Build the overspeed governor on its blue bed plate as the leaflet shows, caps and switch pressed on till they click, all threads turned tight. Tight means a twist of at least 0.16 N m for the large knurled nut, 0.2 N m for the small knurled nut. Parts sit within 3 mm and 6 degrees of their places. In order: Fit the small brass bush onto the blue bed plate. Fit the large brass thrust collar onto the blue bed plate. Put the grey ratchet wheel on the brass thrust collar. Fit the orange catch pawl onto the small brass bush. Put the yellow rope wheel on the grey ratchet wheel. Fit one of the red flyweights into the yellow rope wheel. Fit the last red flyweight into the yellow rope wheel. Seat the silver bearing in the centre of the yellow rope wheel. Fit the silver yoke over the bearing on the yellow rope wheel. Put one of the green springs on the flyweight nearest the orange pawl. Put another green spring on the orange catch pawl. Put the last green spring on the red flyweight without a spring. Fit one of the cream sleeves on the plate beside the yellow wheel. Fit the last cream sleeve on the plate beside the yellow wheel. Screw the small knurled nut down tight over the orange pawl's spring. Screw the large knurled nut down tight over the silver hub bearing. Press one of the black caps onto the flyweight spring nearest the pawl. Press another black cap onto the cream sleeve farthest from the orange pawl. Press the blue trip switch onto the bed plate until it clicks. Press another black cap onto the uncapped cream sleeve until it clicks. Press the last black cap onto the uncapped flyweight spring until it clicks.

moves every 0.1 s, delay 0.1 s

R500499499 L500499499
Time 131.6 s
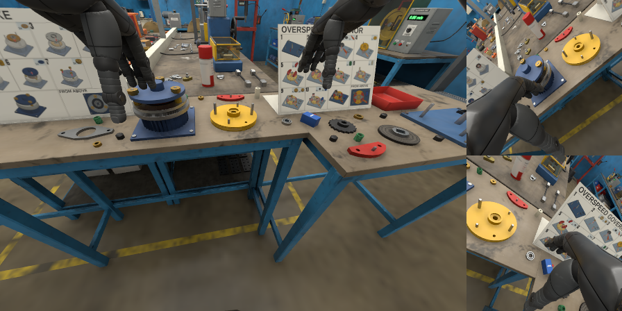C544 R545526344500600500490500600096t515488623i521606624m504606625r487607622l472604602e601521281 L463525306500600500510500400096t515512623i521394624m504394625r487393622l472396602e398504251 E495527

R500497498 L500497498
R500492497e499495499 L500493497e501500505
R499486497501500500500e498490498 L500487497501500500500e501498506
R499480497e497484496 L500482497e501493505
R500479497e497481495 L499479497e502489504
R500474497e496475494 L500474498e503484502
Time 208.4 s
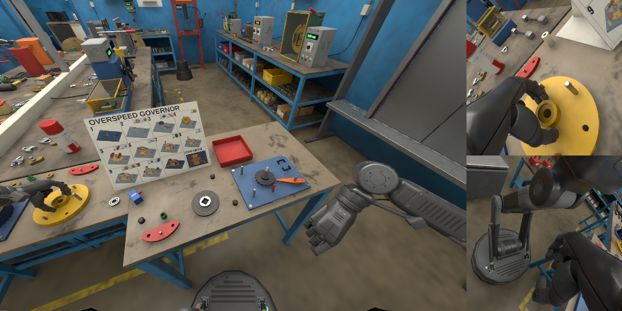C546 R561621284498600502425499434019t516523607i517571608m506544574r490540566l479539560e633581251 L333637319500600500507500400053t515488625i523420626m506421625r490460566l478461560e364556233 E500545

Lt500496500i500505500m500505500
Lt500496500i500505500m500505500
Lt500495500i500506500m500499500
Li500506500m500499500
Lt500499500i500506500
Lt500492499i500506499m500505499l501500499
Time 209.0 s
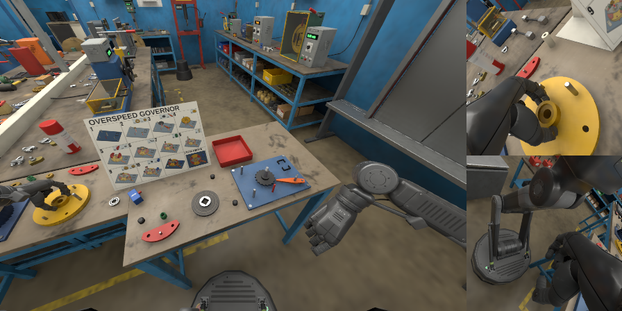C546 R561621284498600502425499434019t516523607i517571608m506544574r490540566l479539560e633581250 L333637319500600500508500400045t515484625i524425626m506424625r490460566l478461560e364556233 E500545

Lt502475494i499514496m500513496r500500498l501500497
Lt504460487i498521494m500519494r500500497
Lt504457484i497522494m500520493r500500497l501500497
L501501500t504457484i497524493m499522492r500500497l501500497
Lr500500497
L501500500r500500497l500500498
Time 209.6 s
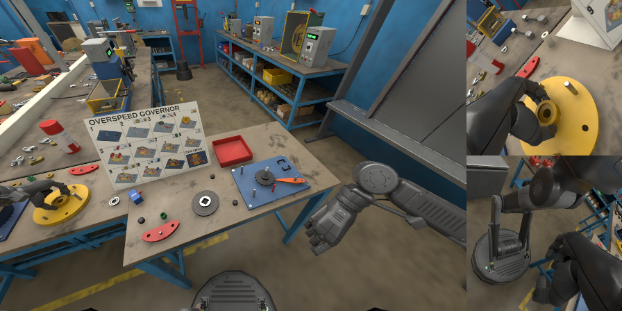C546 R561621284498600502425499434019t516523607i517571608m506544574r490540566l479539560e633581251 L333637319500600500507500400039t515480624i524426625m506426625r490460562l479461556e364556233 E500545

L501498500500500500500r500500497l500500498
L501495500
L501492501t504461486i497523494m501520493r500499497l500499498
L501489501t503468490i498519496m501516495
L501485500t504464487i497521494m501518493
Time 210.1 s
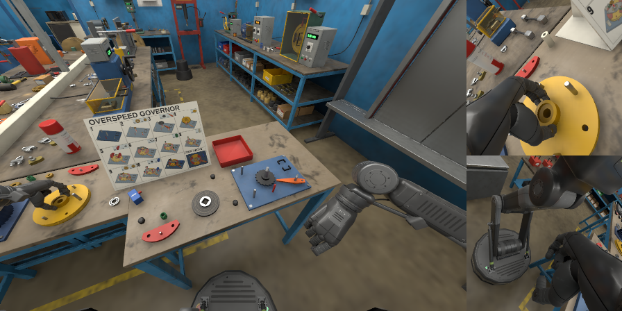C546 R561621284498600502425499434019t516523607i517571608m506544574r490540566l479539560e634581250 L333637319500600499507499400039t515480624i524426625m505427625r490460558l479461553e364555232 E500545

L501485500t505459484i497523493m500520492r499499499l500499499
Lt505458483i497524492m500521491
L501490501i497524493m500521492r500498499l500499499
Ll500499499
hold
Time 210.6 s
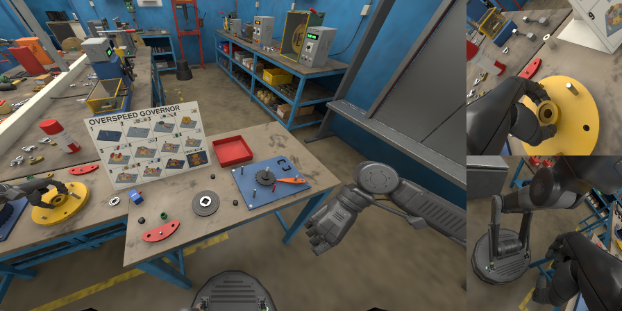C546 R562621284498600502425499434019t516523607i517571608m506544574r490540566l479539560e634580250 L333634319500600499507499400038t515480624i525427626m505427625r490458556l478459551e364555231 E500545

hold
hold
L502493499
hold
L502493499
hold
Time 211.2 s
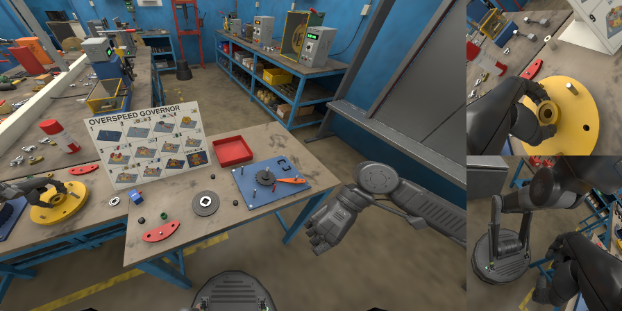C546 R562621284498600502425499434019t516523607i517571608m506544574r490540566l479539560e634580250 L333633319500600500507500400038t515480624i525427626m505427625r490457556l478458551e364554231 E500545

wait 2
L501485500
L501474500500501500500
L501463500
L503459500500501500500
L505454500500502500500t506458483
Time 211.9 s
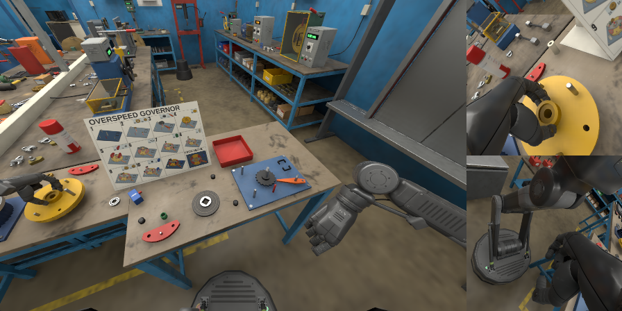C546 R562621284498600502425499434019t516523607i517571608m506544574r490540566l479539560e634580250 L333626319500600500506499400038t515480624i525427626m505427625r490457556l478458551e365553229 E500545

L510454501
L520460503500502500500e499500491
L530469504499502500500e501500492
L539479506500502500500
L542488506500502500500
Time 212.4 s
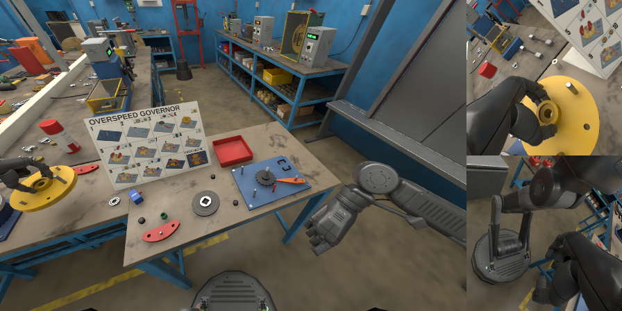C546 R562621284498600502425499434019t516523607i517571608m506544574r490540566l479539560e634580250 L340608320500600499503499400038t516480624i525427626m505428625r490457556l478458551e365551224 E500545

L545493507500503499500
L545495507499503499500
L545495507499503500500
L544495506500503500500
L544495506500503500500
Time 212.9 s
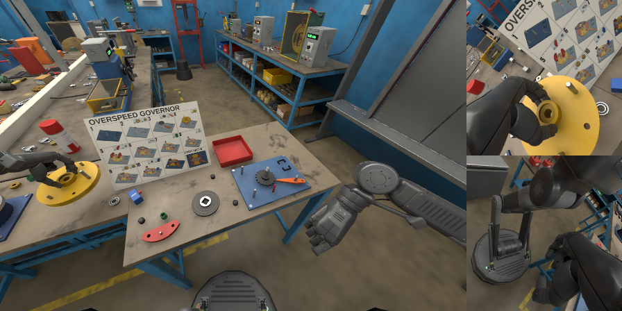C546 R561620284498600502425499434019t516523607i517571608m506544574r490540566l479539560e634580250 L361606324500600498499498400038t516480624i525427626m505428625r490457556l478458551e365550223 E500545

L545495506500503499500
L544495506500503499500
L545495506499503500500
L544494507499503500500
L544495507500503500500
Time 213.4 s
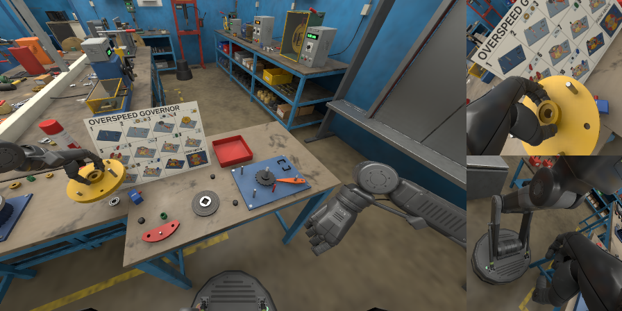C546 R561621284498600502425499434019t516523607i517571608m506544574r490540566l479539560e633580250 L383606327501600497494497400038t516480624i525427626m505428625r490457556l478458551e364551228 E500545

L544495506500503500500
L545495506500503500500
L544495506499503500500
L544495506499503500500t503458483i496525492
L545495506500504500500
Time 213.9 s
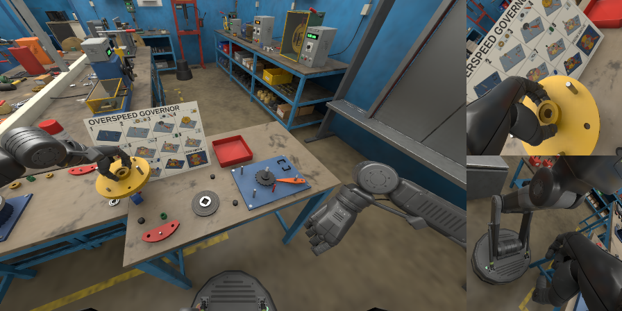C546 R561621284498600502425499434019t516523607i517571608m506544574r490540566l479539560e633581250 L405606331500600496489496401038t516480624i525427626m505428625r490457556l478458551e364556239 E500545

L542495505500503500500e506507529
L527495503500502500500
hold
hold
hold
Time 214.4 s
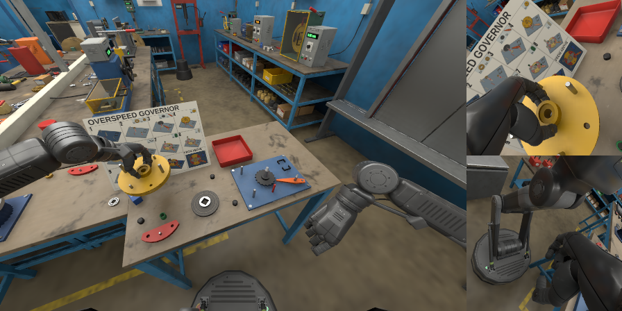C546 R561620284498600502425499434019t516523607i517571608m506544574r490540566l479539560e633581250 L420605333500600496485496401038t516480624i524427626m505428625r490457556l478458551e366560250 E500545

hold
hold
hold
L501496499
hold
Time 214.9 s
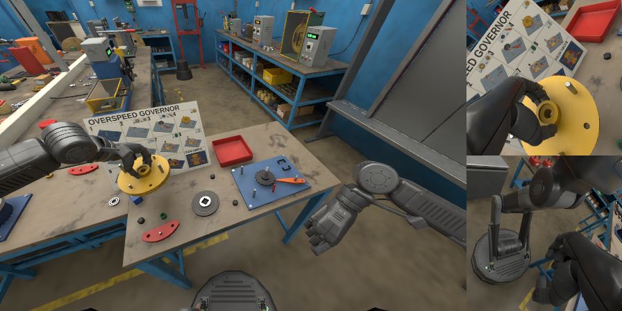C546 R561620284498600502425499434019t516523607i517571608m506544574r490540566l479539560e633580250 L420606333500600496485496401038t516480624i524427626m505428625r490457556l478458551e366560250 E500545

L501496499
hold
Lt502458483m501521491
hold
L510495501500501500500
L526495503500502500500
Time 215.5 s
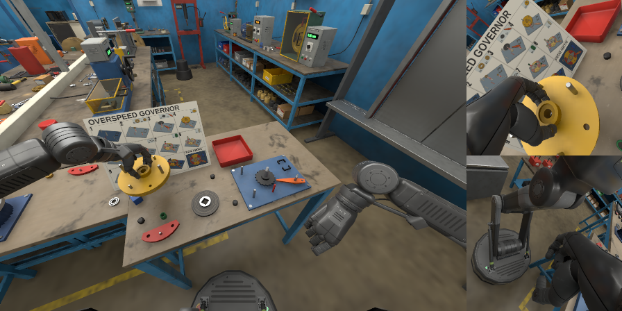C546 R561620284498600502425499434019t516523607i517571608m506544574r490540566l479539560e633580250 L420606333500600496485496401038t514480624i524427626m506427625r490457556l478458551e366560250 E500545

L541495505500503500500
L546495506499503500500
L546495506499503500500
L544495506500503500500
L544495505500503500500t506458484
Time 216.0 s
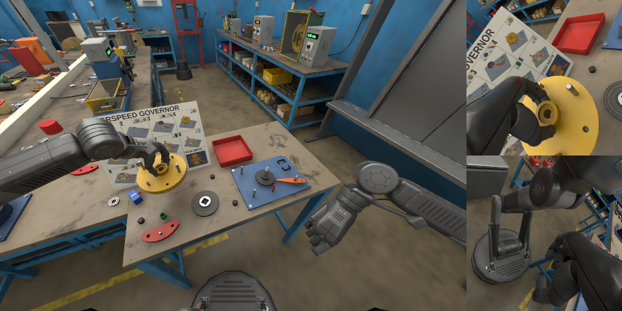C546 R561620284498600502425499434019t516523607i517571608m506544574r490540566l479539560e633580250 L437606336500600494480494402038t513480624i524427626m506427625r490457556l478458551e372564265 E500545

L544495505500504500500
L543495505500504500500e525504534
L543495506500503500500e526503533
L543495505500503500500e529503532
L544495505500503500500e532503532
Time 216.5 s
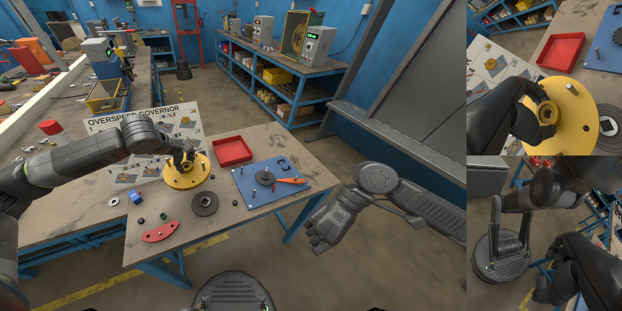C546 R561621284498600502425499434019t516523607i517571608m506544574r490540566l479539560e633581250 L459606340500600494475494403038t514481624i524427626m506427625r490457556l478458551e383568282 E500545

L543494505500503500500e532501529
L543495505500503500500e533501527
L543494505500503499500e535500525
L542495505500502499500e536500523
L542495505500502500500e536499521
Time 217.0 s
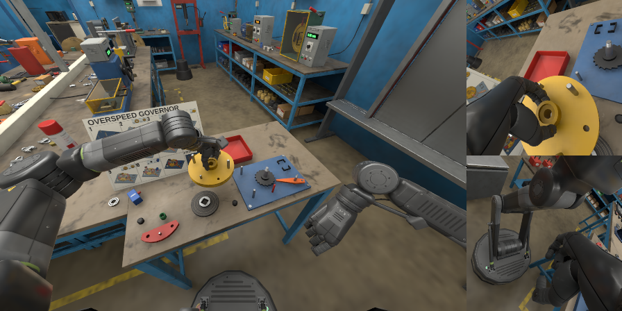C546 R561621284498600502425499434019t516523607i517571608m506544574r490540566l479539560e633580250 L481606343499600493470493405038t514481624i524427626m506427625r490457556l478458551e400570297 E500545

L542496505500503500500e537498519
L543495505500503500500e538499517
L542495505500502500500t506458483e539498515
L542495505500502500500e540497513
L542494505500502499500e540495511
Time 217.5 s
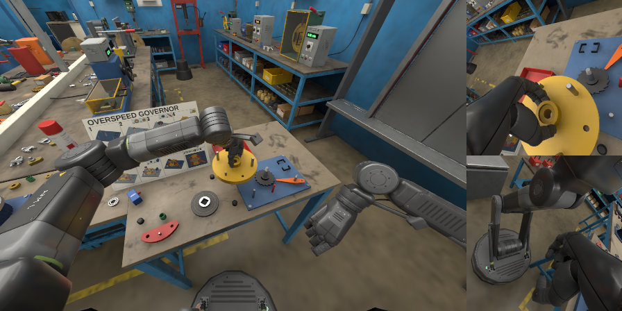C546 R561621283498600502425499434019t516523607i517571608m506544574r490540566l479539560e632580249 L502606347498600492466492406038t514481624i524427626m506427625r490457556l478458551e419570307 E500545

L542495505500502499500e541496509
L542495505501502499500e541495507
L539497504501502500500e539497504
L534499504e535497502
L527504503500501500500e529500500
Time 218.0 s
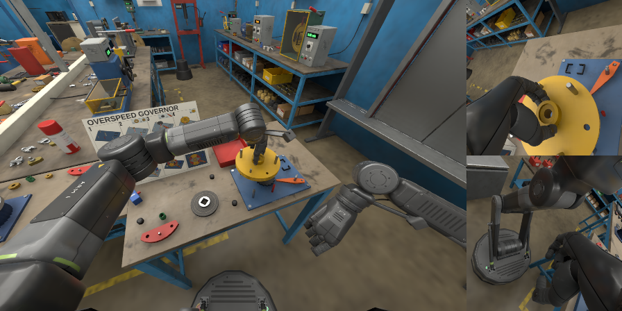C546 R561621283498600502425499434019t516523607i517571608m506544574r490540566l479539560e632581250 L524606350498600492462492408038t515481624i524427626m506428625r490457556l478458551e439568311 E500545

L520508502e521502499
L512507500e513505498
Le506502499
L500496499
hold
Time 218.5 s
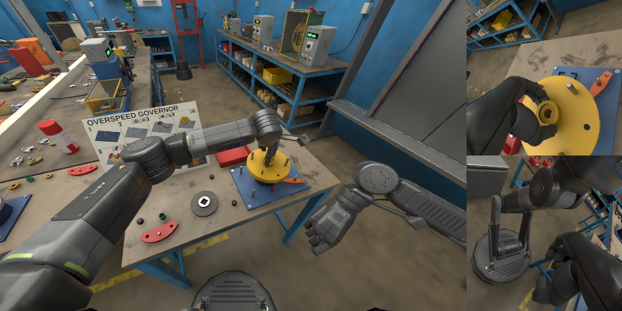C546 R560621283498600502425499434019t516523607i517571608m506544574r490540566l479539560e632581250 L533611352498600491462491408038t516481624i524427626m506428625r490457556l478458551e448570311 E500545

hold
hold
hold
L498495498
L497495497
hold
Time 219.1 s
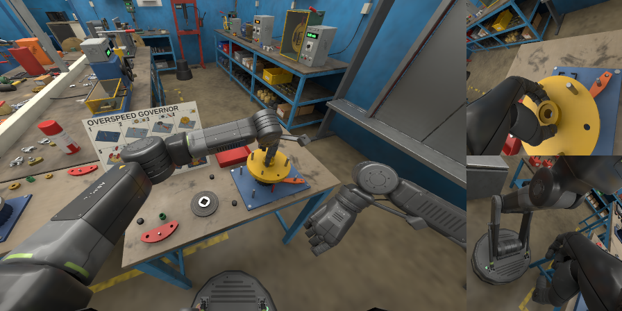C546 R560621283497600502425499434019t516523607i517571608m506544574r490540566l479539560e632581250 L533611352498600491462491408038t516481624i524427626m506428625r490457556l478458551e448570311 E500545

hold
L499494499
hold
hold
L498496498500502499500
L498497498499504499500
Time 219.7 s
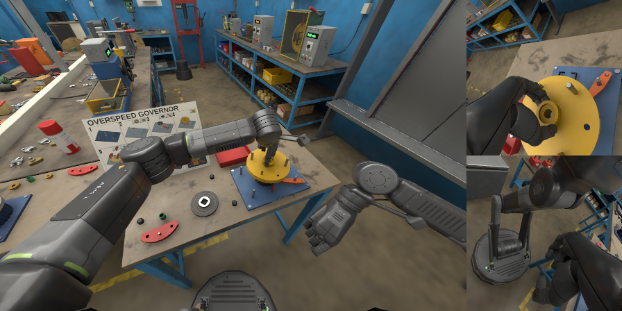C546 R560621283497600502425499434019t516523607i517571608m506544574r490540566l479539560e632581250 L533611352498600491462491408038t516481624i524427626m506428625r490457556l478458551e448570311 E500545

L498500498
L498502498
L499504498
L499503499
L499503499
